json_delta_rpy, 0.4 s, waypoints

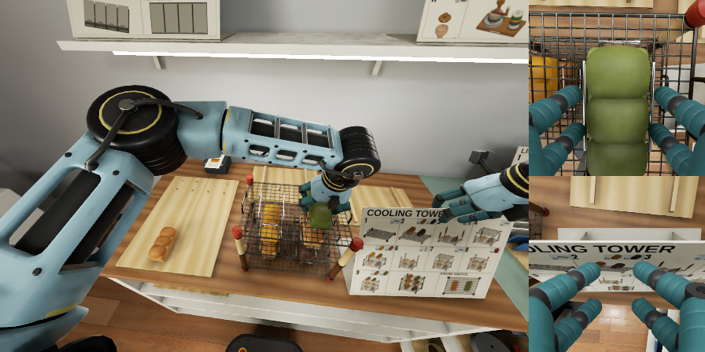R 424 -411 1162, 24 2 -97, 9 -100 0, 26, tips 18 -21 131, 19 21 131, -19 21 131, -19 -22 131. L 440 -112 1133, 28 1 -96, 0 -100 0, 59, tips 18 38 131, 19 -37 131, -19 -37 131, -19 37 131. Base. Head 6 44. Camera 135 6 1517, 71 8 -69, 10 -99 0

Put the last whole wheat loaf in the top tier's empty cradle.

{"right": {"position": {"x": -0.1, "y": -0.1, "z": 0.0}, "thumb": {"thumb_x": 0.0, "thumb_y": 0.1, "thumb_z": 0.0}, "index": {"index_x": 0.0, "index_y": -0.1, "index_z": 0.1}, "middle": {"middle_x": 0.0, "middle_y": -0.2, "middle_z": -0.1}, "ring": {"ring_x": 0.0, "ring_y": -0.4, "ring_z": -0.2}}, "left": {"position": {"x": -3.0, "y": 34.5, "z": 61.8}, "rotation": {"roll": 0.0, "pitch": 0.2, "yaw": 0.0}, "grip": 0.57, "thumb": {"thumb_x": 0.0, "thumb_y": 2.1, "thumb_z": -0.1}, "index": {"index_x": 0.0, "index_y": -3.6, "index_z": -0.1}, "middle": {"middle_x": 0.0, "middle_y": -3.6, "middle_z": -0.1}, "ring": {"ring_x": 0.0, "ring_y": 3.3, "ring_z": -0.1}}, "base": {"forward": -0.1, "left": 0.1, "turn_left": 0.0}, "head": {"pan": -0.1, "tilt": 0.0}}
